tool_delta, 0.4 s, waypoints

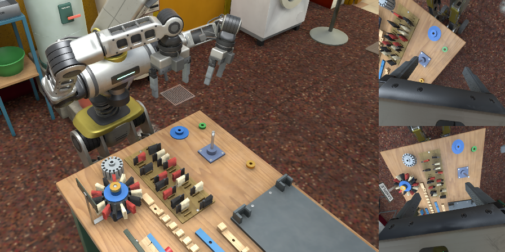R -42 660 919, 0 100 0, 74 0 67, 110. L 111 784 1149, -24 95 -19, 45 28 85, 110. Base. Camera 1010, 2 67 74, 100 -2 0

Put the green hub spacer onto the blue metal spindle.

R500500500 L502468509473490501500 B500500500
